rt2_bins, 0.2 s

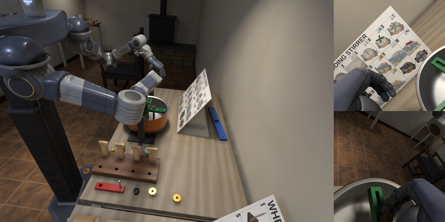R 370 133 140, 2 5 -100, -64 77 2, 13, tips 15 31 124, 24 58 125, 7 59 126, -10 42 57, -22 41 52. L 471 271 243, 0 0 -100, -94 34 0, 32, tips 15 -23 124, 24 -70 126, 6 -70 125, -10 -40 66, -21 -39 59. Base. Camera 441 -714 696, 9 81 -57, 100 -7 7

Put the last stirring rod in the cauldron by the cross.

0 128 128 126 128 128 128 255 128 128 128 128 128 128 128 128 128 128 128 128 128 128 128 128 128 128 128 128 128 169 128 128 128 128 128 128 128 128 128 128 128 128 128 128 128 128 128 128
